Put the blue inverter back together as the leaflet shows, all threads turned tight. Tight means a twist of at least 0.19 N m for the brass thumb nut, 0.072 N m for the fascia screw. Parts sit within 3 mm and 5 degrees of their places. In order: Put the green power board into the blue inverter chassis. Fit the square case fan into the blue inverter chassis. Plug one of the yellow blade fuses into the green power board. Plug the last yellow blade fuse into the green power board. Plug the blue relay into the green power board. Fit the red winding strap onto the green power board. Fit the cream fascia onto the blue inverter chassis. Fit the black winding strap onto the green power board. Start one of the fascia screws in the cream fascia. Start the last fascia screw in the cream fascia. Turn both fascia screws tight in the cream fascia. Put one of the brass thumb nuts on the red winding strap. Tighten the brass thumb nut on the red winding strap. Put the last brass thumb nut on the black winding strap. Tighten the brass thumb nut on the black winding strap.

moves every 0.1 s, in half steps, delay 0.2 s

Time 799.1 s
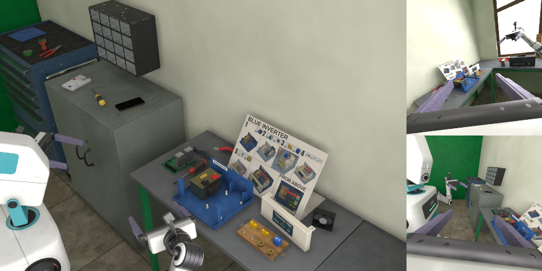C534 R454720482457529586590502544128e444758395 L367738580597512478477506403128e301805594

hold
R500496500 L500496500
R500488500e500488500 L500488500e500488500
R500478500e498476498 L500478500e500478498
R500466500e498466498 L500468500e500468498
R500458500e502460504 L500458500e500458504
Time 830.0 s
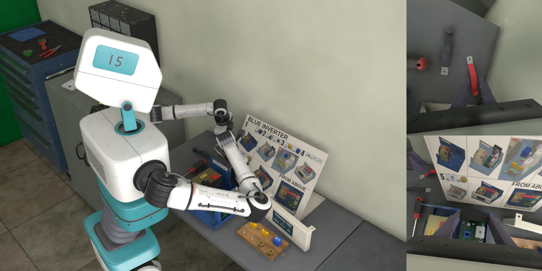C534 R528782592522592532568509427079e533735500 L518799673512595529537469588029e435740652

R504504498
R506502496
R504504498500500498500
R502506500498500496500
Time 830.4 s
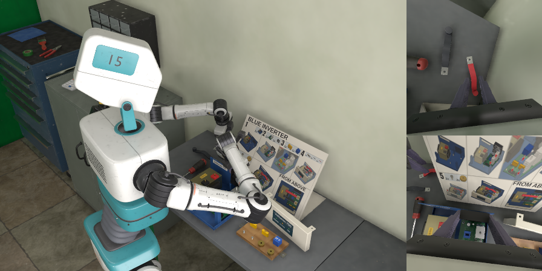C534 R528783592522592532568509427079e533735499 L518799673512595529537469588029e435740652

R502506500496500496500
R502506500494500496500
R502506500
R502508500496500496500
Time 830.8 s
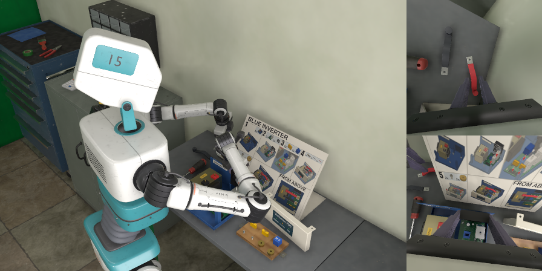C534 R528784592523592531568507427079e533735500 L518799673512595529537469588029e435740652

R502508502494500496500
R500508502494500498500
R500506502494500498500
R500506502494500498500
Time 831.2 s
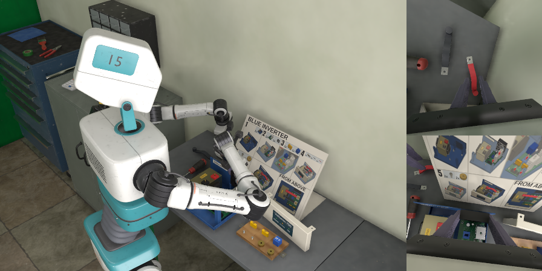C534 R528786593525593527568503427079e532735503 L518799673512595529537469588029e435740652

hold
hold
hold
R500514500
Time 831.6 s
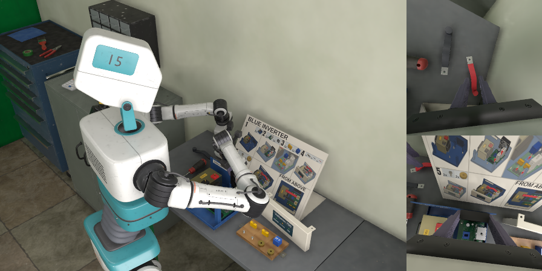C534 R528787593526593524568500427079e532735506 L518799673512595529537469588029e435740652

R500530500
R500536500
R500536500
R500528500
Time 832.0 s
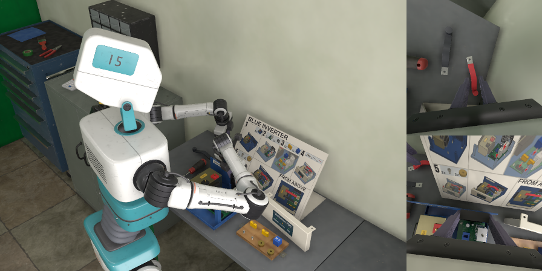C534 R528791593526593524568500427079e531737505 L518799673512595529537469588029e435740652

R500520500
hold
hold
hold
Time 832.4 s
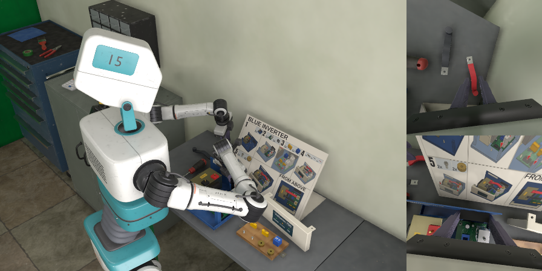C534 R528796593526593524568500427079e530739504 L518799673512595529537469588029e435740652

R500502500500500500515
hold
hold
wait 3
R500488500
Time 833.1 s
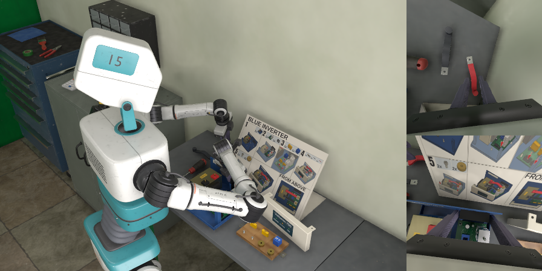C534 R528797593526593524568500427094e530739504 L518799673512595529537469588029e435740652

R500468500
R500446500
R500432500
R500434496496492498500
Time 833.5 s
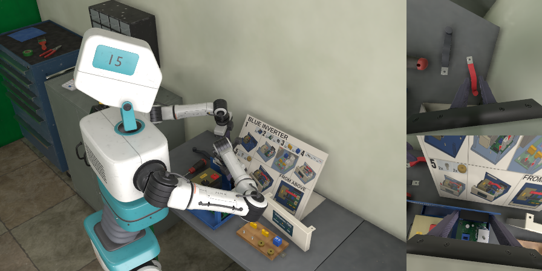C534 R528793593526593524568500427094e531738505 L518799673512595529537469588029e435740652

R505448488492480493500
R510470473491468491460
R519494455491462489460
R527510440489456489460
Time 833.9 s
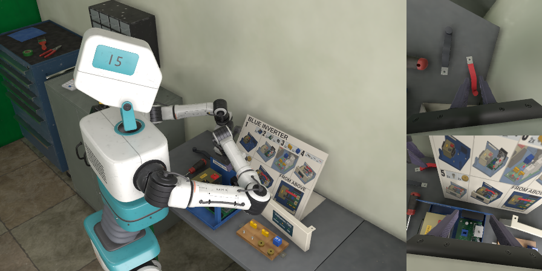C534 R528780592527593524573496432094e533731506 L518799673512595529537469588029e435740652

R530522426483446489500
R532526418479440488500
R532528414477438490460
R532528414476438494467
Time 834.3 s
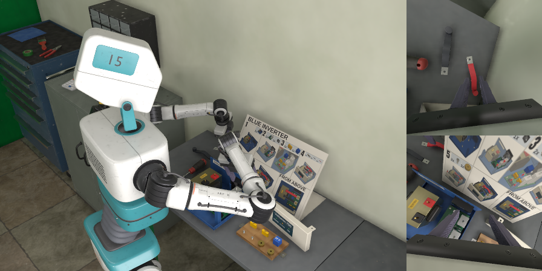C534 R534781579526593525591484462079e535728491 L518799673512595529537469588029e435740652

R531530412474438500500
R528528414473440506500
R528526418475442508500
R526524424477446510500
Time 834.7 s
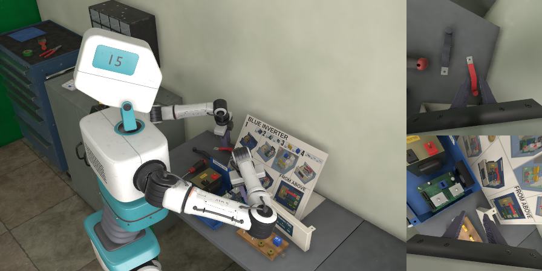C534 R541787560520596519597478512048e533724472 L518799673512595529537469588029e435740652

R521522431481454511500
R516520445483462511500
R511524461485468509500
R508524477489476507500
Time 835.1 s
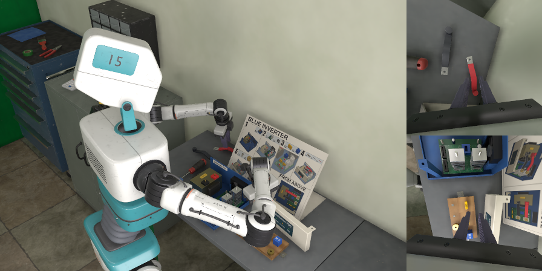C534 R547793543507599508585490552024e531721463 L518799673512595529537469588029e435740652

R503520488494484506500
R500512494496492502500
R500506498498496500500
hold
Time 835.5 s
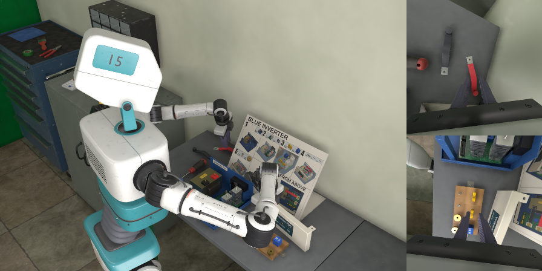C534 R549797537500600501574499567024e531722464 L518799673512595529537469588029e435740652

hold
hold
R496514498500502500500
R496530494
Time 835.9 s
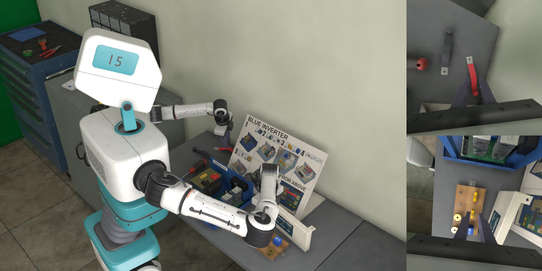C534 R549798536500600500573500569024e531722464 L518799673512595529537469588029e435740652

R496532494
R498526494
R498520498
R500514500
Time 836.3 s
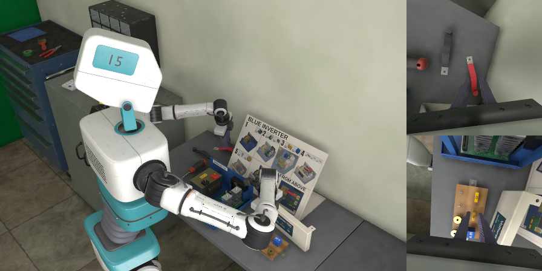C534 R548804535500600500573500568024e530724464 L518799673512595529537469588029e435740652

hold
hold
R500500500500500500476
hold
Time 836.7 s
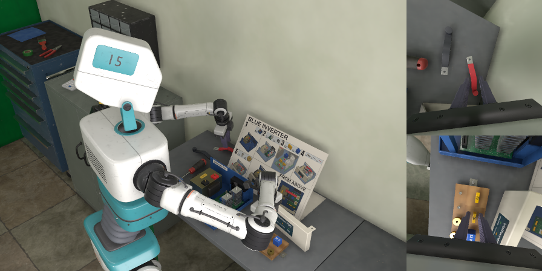C534 R548806535500600500573500568024e530725464 L518799673512595529537469588029e435740652

hold
hold
hold
hold
hold
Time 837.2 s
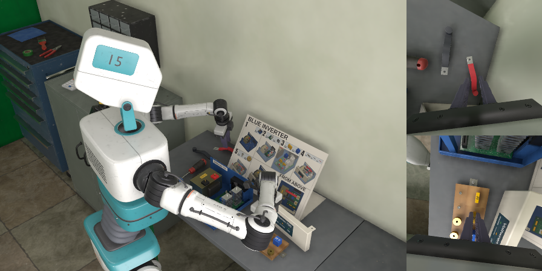C534 R548806535500600500573500568008e530725464 L518799673512595529537469588029e435740652

hold
R500482500e502486498
R500464502
R489450507
R475444514
R456450531
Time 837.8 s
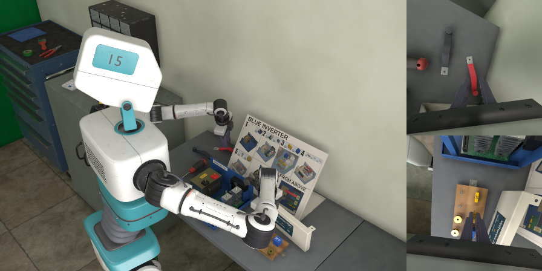C534 R548801536500600500573500568008e530722463 L518799673512595529537469588029e435740652

R436462545
R426468555
R421468558500500500500
R419468558
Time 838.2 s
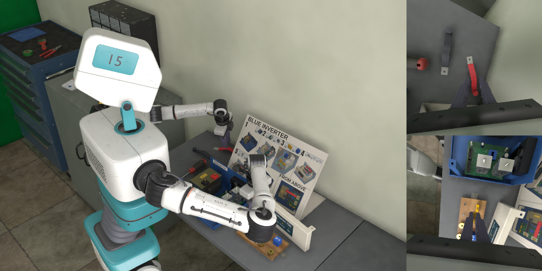C534 R534790545500600500573500568008e533721470 L518799673512595529537469588029e435740652

R419470558
R419470558e514494577
R420470556
R424476555
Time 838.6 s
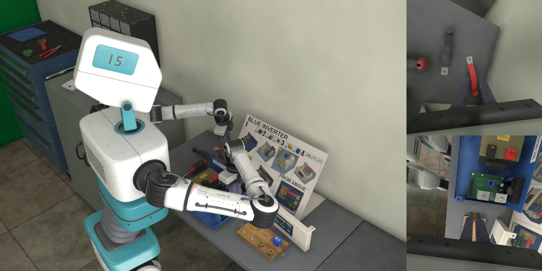C534 R518784556501600500573500568008e536721481 L518799673512595529537469588029e435740652

R432486549
R447510538
R464534527
R481552515
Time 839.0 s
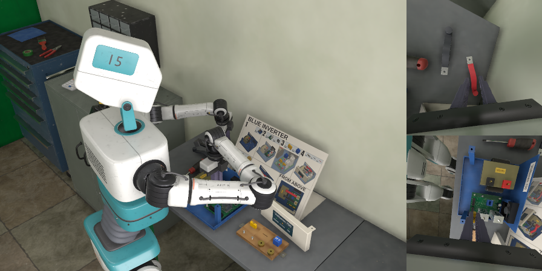C534 R501781568501600499573500568008e536721503 L518799673512595529537469588029e435740652

R492560505
R498554502
R500544500
R500532500
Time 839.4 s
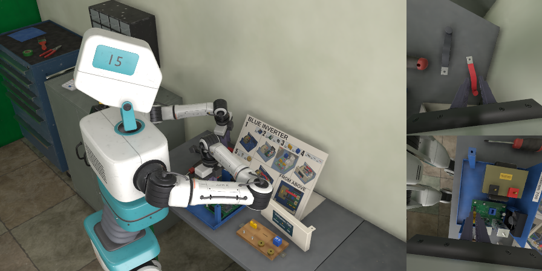C534 R498791570500600500573500568008e535726505 L518799673512595529537469588029e435740652

R500520500
R500510500
hold
hold
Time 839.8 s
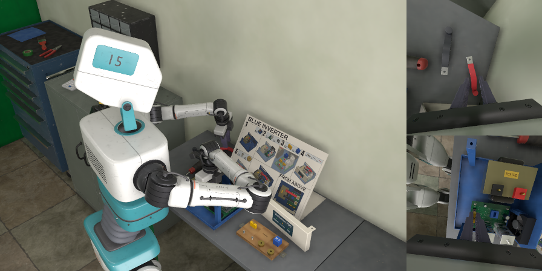C534 R498798570500600500573500568008e534730504 L518799673512595529537469588029e435740652

R500504500
R498510500
R498510500
R500508500
R500508500
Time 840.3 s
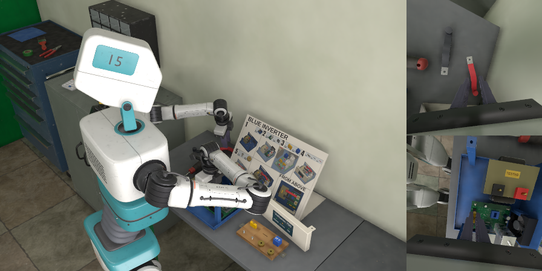C534 R498799570500600500573500568008e534730504 L518799673512595529537469588029e435740652

R500510500
R500512500
R500514500
R500518500
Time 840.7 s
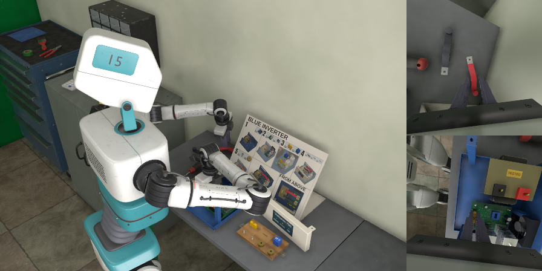C534 R498800570500600500573500568008e534731504 L518799673512595529537469588029e435740652

R500520500
hold
hold
hold
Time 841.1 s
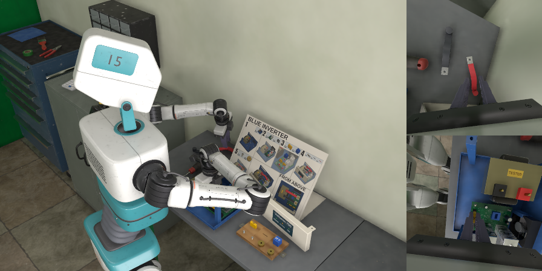C534 R498801570501600500573500568008e533731504 L518799673512595529537469588029e435740652

hold
R500520500
R500524500
R500528500
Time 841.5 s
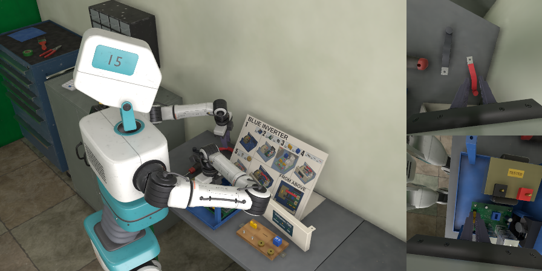C534 R498801570501600500573500568008e533732504 L518799673512595529537469588029e435740652

R500530500
hold
hold
R500520500
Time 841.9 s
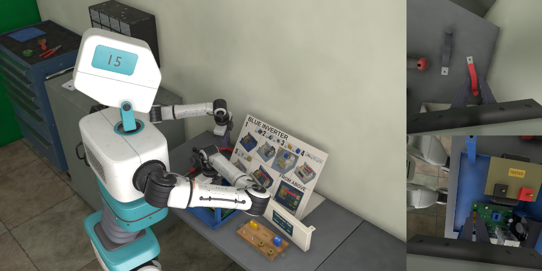C534 R498802570501600500573500568008e533732504 L518799673512595529537469588029e435740652

R500512500
R500504500
R500498500
R500496500
hold
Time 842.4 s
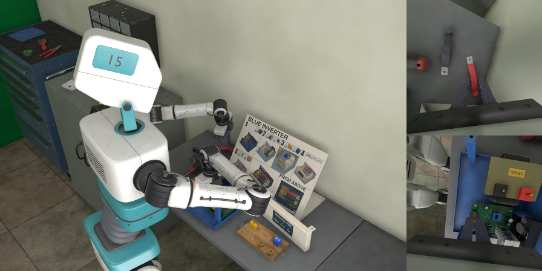C534 R498802570500600500573500568008e533732504 L518799673512595529537469588029e435740652

hold
hold
R500500500500500500510
R500500500500500500508
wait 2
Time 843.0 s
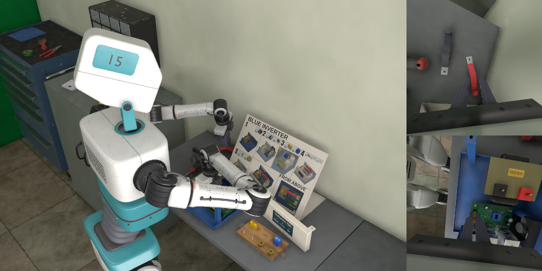C534 R498802570500600500573500568008e533732504 L518799673512595529537469588029e435740652

R500496500
R500478500
R500454500
R504434498504500496500
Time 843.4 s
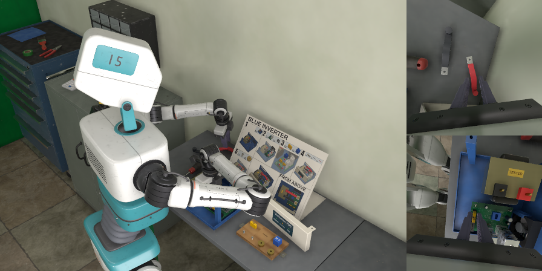C534 R498801570500600500573500568016e533732504 L518799673512595529537469588029e435740652

R510422497509500491500
R523432492513500489500
R537450483515500487508
R558480472515500485500
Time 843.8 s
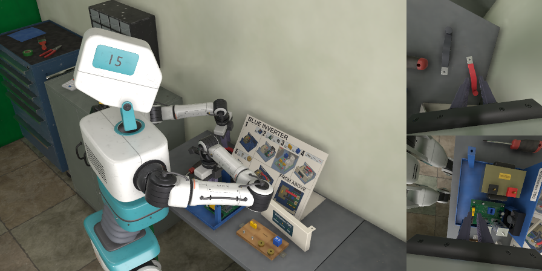C534 R499788570504600504573495568016e535725503 L518799673512595529537469588029e435740652

R573506463515500485500
R580526454511500491500
R582534450502500498500
R578536450491500507500
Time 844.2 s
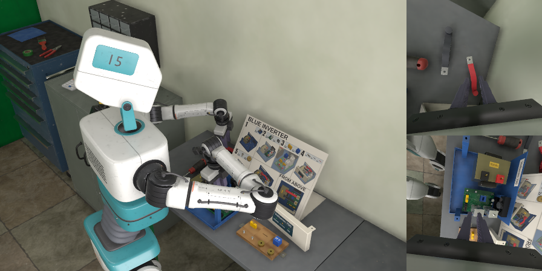C534 R511782564514598516572479566022e537721487 L518799673512595529537469588029e435740652

R570534451485500513500
R559530456483500513500
R551526462485500513500
R538526471487500511500
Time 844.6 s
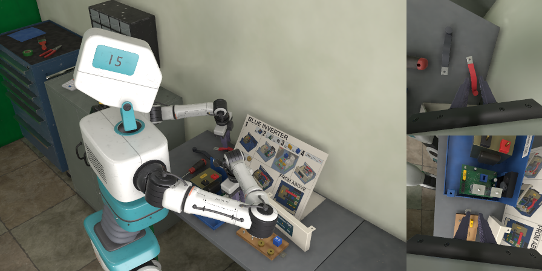C534 R528790553510599512572484567024e534721471 L518799673512595529537469588029e435740652

R526528480489500507500
R513524489494500506500
R504518496496500504500
R500510500
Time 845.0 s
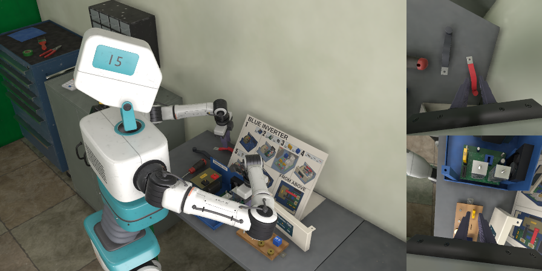C534 R537796547501600502573498568024e533722471 L518799673512595529537469588029e435740652

hold
hold
R500516500500502498500e500500500
R500530500e500504502
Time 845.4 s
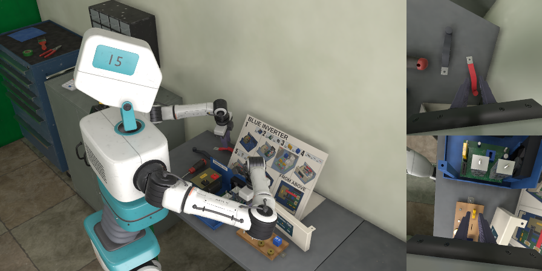C534 R538798546500600500573500568024e533723472 L518799673512595529537469588029e435740652

R500530500
R500526498
R500520500
R500514500
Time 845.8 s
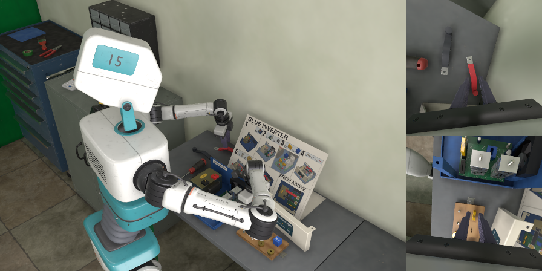C534 R538803546500600500574500568024e533724472 L518799673512595529537469588029e435740652

hold
hold
R500500500500500500476
hold
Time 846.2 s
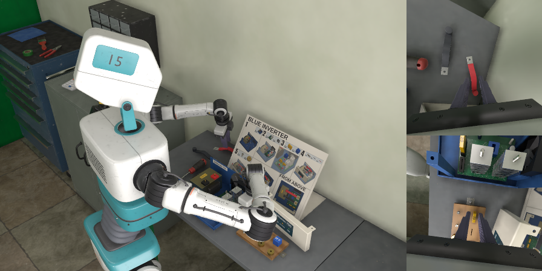C534 R538806546501600500574500568024e533725473 L518799673512595529537469588029e435740652

hold
hold
hold
hold
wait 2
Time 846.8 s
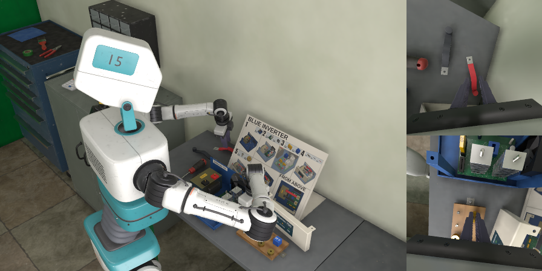C534 R538806546501600500574500568008e533725473 L518799673512595529537469588029e435740652

R500482500
R498464502
R483456509
R467454518
R446452528
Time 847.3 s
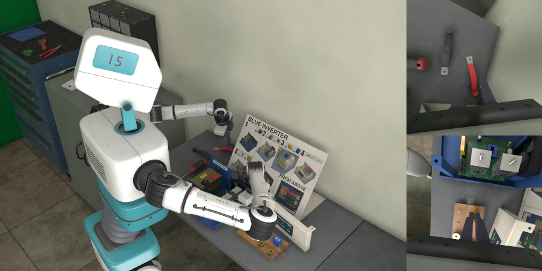C534 R537801546501600500574499568008e534723472 L518799673512595529537469588029e435740652

R431448535
R423446538
R421446540
R427452537
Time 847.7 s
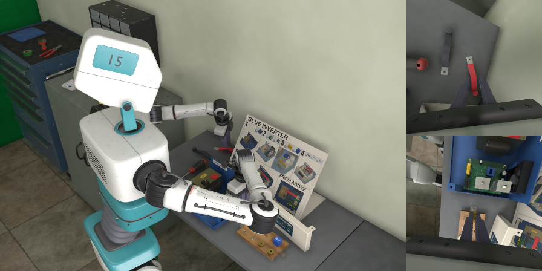C534 R526792552501600500574499568008e535721477 L518799673512595529537469588029e435740652

R437464533
R450492526
R462520519
R479544510
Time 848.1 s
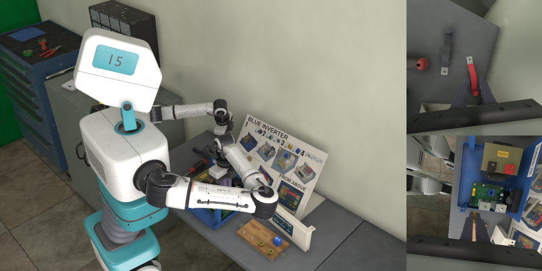C534 R510781560501600500574499568008e537719490 L518799673512595529537469588029e435740652

R492558505e496522502
R498556502
R498546500
R500532500
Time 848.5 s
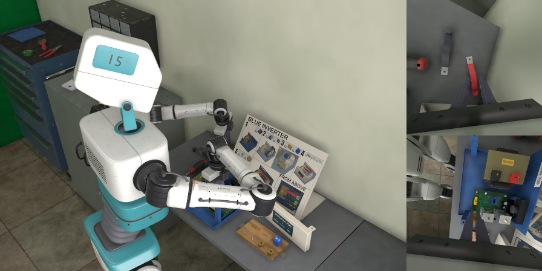C534 R505789563501600500574500568008e536723495 L518799673512595529537469588029e435740652

R500522500
hold
R500502500
hold
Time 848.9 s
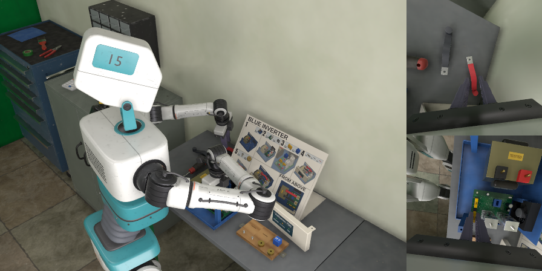C534 R505797562500600500574500568008e535727494 L518799673512595529537469588029e435740652

hold
R502506500
R502512500
R500512500
R500508500
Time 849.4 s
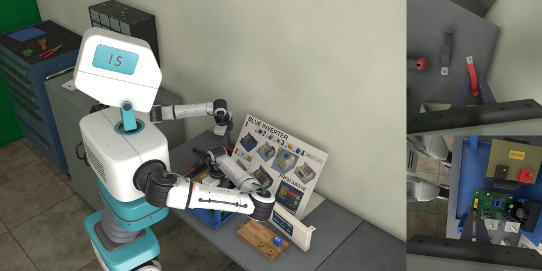C534 R505799563501600500574500568008e535727494 L518799673512595529537469588029e435740652

R500508500
R500510500
R500512500
R500514500
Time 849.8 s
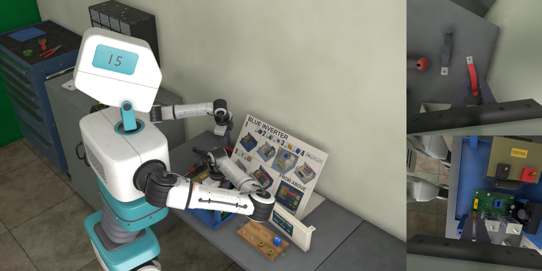C534 R505800563500600500574500568008e535728494 L518799673512595529537469588029e435740652

R500518500
R500520500
hold
hold
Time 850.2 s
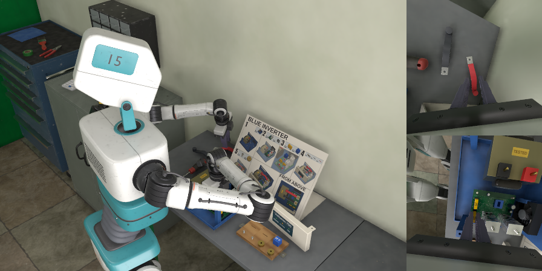C534 R505801563501600500574500568008e535729494 L518799673512595529537469588029e435740652

hold
hold
R500520500
R500524500
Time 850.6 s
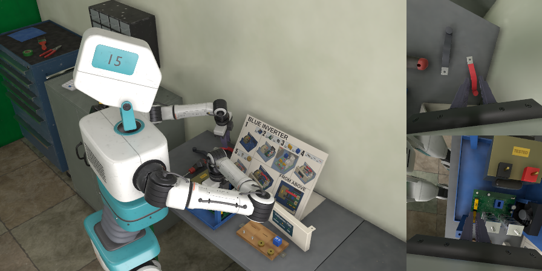C534 R505802563501600500574500568008e535729495 L518799673512595529537469588029e435740652

R500526500
R500528500
hold
R500526500
R500520500
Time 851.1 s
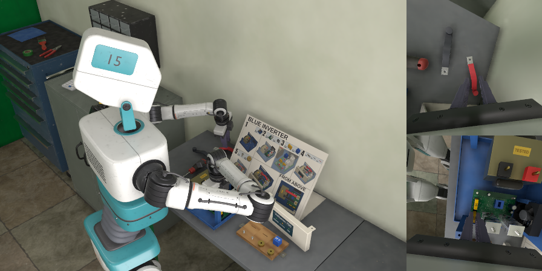C534 R505802563501600500574499568008e535729495 L518799673512595529537469588029e435740652

R500512500
R500506500
R500498500
hold
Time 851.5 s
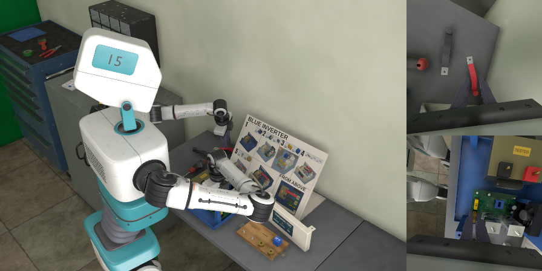C534 R505802563501600500574500568008e535729495 L518799673512595529537469588029e435740652

hold
R500498500500500500510 L500500500
R500498500500500502508
hold
hold
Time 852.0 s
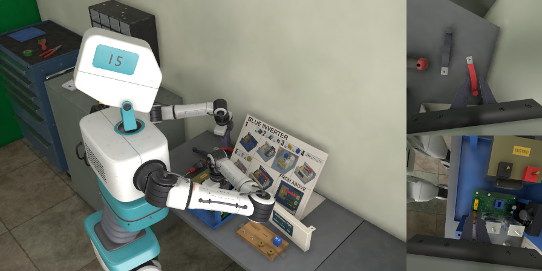C534 R505802563500600500574500568008e535729494 L518799673512595529537469588029e435740652

R500496500
R500476500
R502452500502500498500
R506430498504500494500
